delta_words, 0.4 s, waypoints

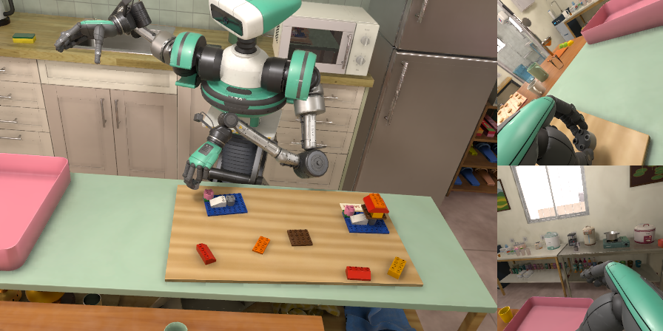R -451 452 1205, -27 63 -73, -96 -24 15, 96, tips 15 -12 123, 21 106 124, 4 106 125, -13 107 122, -28 104 102. L -95 800 1093, -9 99 -8, 56 12 82, 25, tips 15 -26 124, 23 -66 125, 6 -66 125, -10 -40 60, -21 -39 54. Base. Camera 1677, 5 55 83, 100 -10 0

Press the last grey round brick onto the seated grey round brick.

R right 0 L right 82 up 14 near 16 tipaway 2 ccw 13 tipright 2 close 15t501487496i499507498m501506497r500499497l500499497 B500500500
